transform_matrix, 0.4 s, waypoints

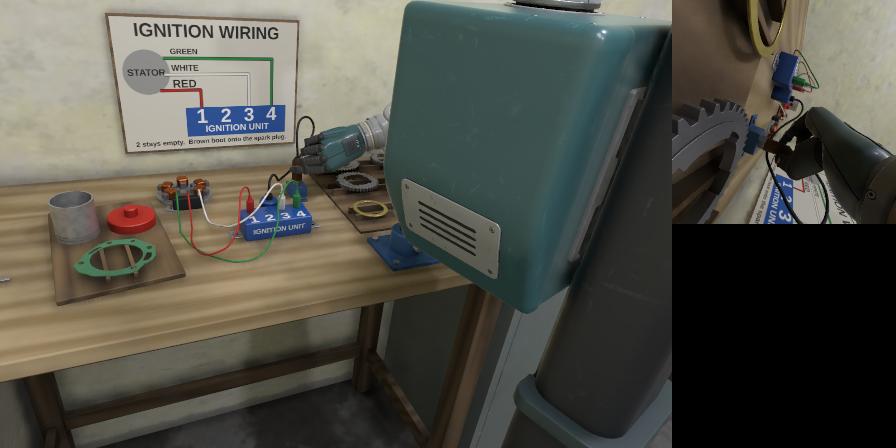R 558 -112 64, 80 44 -42, -48 88 0, 5, tips 13 33 123, 15 61 125, 7 46 63, -10 43 56, -22 42 51. Base. Camera -172 406 427, 66 -57 -48, -62 -78 8
matrix: -0.363 -0.483 0.797 0.558 -0.205 0.876 0.438 -0.112 -0.909 -0.004 -0.417 0.064; gripper: 0.005; thumb: 0.013 0.033 0.123; index: 0.015 0.061 0.125; middle: 0.007 0.046 0.063; ring: -0.010 0.043 0.056; little: -0.022 0.042 0.051
base: 0.000 0.000 0.000

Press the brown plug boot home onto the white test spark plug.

matrix: -0.366 -0.483 0.795 0.559 -0.210 0.875 0.435 -0.112 -0.906 -0.007 -0.422 0.068; gripper: 0.000; thumb: 0.022 0.064 0.109; index: 0.022 0.028 0.108; little: -0.021 0.041 0.051
